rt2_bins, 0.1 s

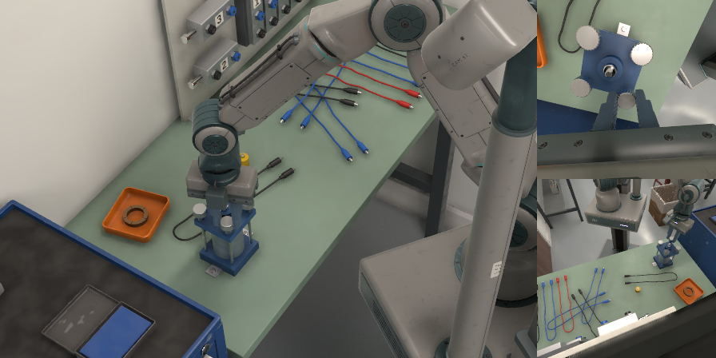R 300 410 148, 0 0 -100, -54 -84 0, 23. Base. Camera -678 628 1336, 65 -20 -74, -34 -94 -5

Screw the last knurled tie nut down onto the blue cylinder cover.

0 128 128 128 128 127 104 255 128 128 128
